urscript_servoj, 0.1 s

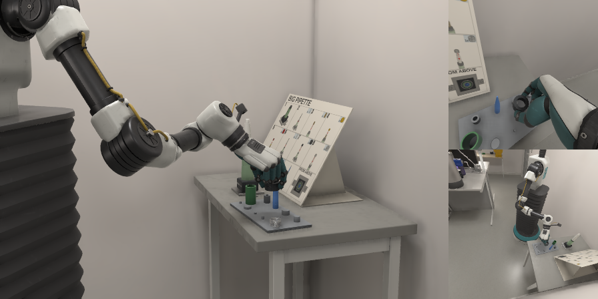R joints -6 35 97 -8 -77 109, 401 -531 91, 37 -5 -93, -5 -100 4, 19, tips 15 23 124, 15 71 125, 7 44 64, -10 41 57, -21 41 52. Torso joints 388. Base. Camera -945 -1038 468, 89 42 -20, 43 -90 -1
servoj([-0.0980, 0.6185, 1.7013, -0.1325, -1.3448, 1.9067])
rq_move(205)
set_thumb([0.015, 0.023, 0.124])
set_index([0.015, 0.071, 0.125])
set_middle([0.007, 0.044, 0.064])
set_ring([-0.010, 0.041, 0.057])
set_little([-0.021, 0.041, 0.052])
set_torso([0.388])
set_base([0.000, 0.000, 0.0000])

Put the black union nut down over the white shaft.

servoj([-0.0285, 0.6249, 1.7854, -0.1002, -1.4505, 1.8186])
rq_move(244)
set_thumb([0.015, 0.034, 0.122])
set_index([0.016, 0.060, 0.123])
set_middle([0.007, 0.045, 0.063])
set_ring([-0.010, 0.042, 0.057])
set_little([-0.021, 0.042, 0.051])
set_base([0.000, 0.000, 0.0002])
